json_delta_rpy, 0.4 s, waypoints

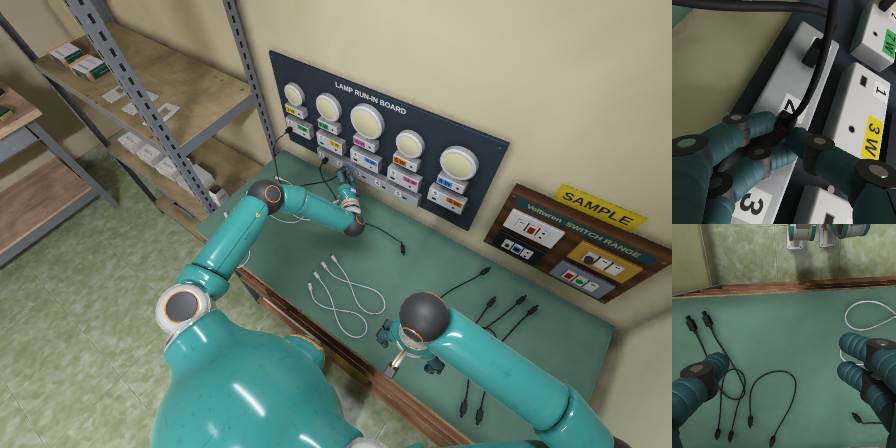R 284 -178 283, 0 0 -100, 0 100 0, 80, tips 0 -49 146, 12 47 146, -12 47 146. L 713 314 143, 73 69 -4, -28 35 89, 0, tips 0 10 144, 12 -13 146, -12 3 143. Base. Camera 95 -203 1024, 40 38 -83, 61 -79 -7

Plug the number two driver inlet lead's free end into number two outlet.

{"right": {"position": {"x": -0.4, "y": 0.1, "z": 0.0}, "thumb": {"thumb_x": 0.0, "thumb_y": -0.1, "thumb_z": -0.1}, "index": {"index_x": 0.0, "index_y": 0.7, "index_z": 0.0}, "middle": {"middle_x": 0.0, "middle_y": 0.7, "middle_z": 0.0}}, "left": {"position": {"x": -0.1, "y": 0.0, "z": 0.1}, "rotation": {"roll": 0.0, "pitch": -0.1, "yaw": 0.0}, "grip": 0.07, "thumb": {"thumb_x": 0.0, "thumb_y": 5.9, "thumb_z": 0.5}, "index": {"index_x": 0.0, "index_y": -5.5, "index_z": 0.0}, "middle": {"middle_x": 0.0, "middle_y": -10.2, "middle_z": 1.0}}, "base": {"forward": -0.1, "left": 0.0, "turn_left": 0.0}}
